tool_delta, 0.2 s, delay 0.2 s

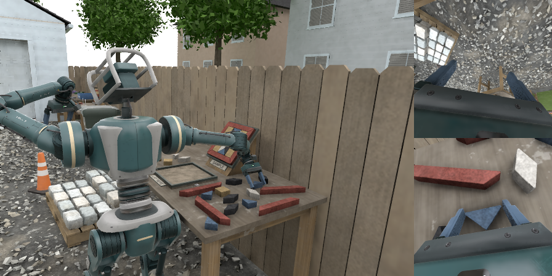R 308 600 1459, 36 75 -56, -84 0 -54, 82. L -724 263 1338, -38 90 20, -47 0 -88, 110. Base. Camera 623, 1 23 97, 100 -3 0

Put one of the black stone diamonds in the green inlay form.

R522489468501492498499 L500500500 B500500500
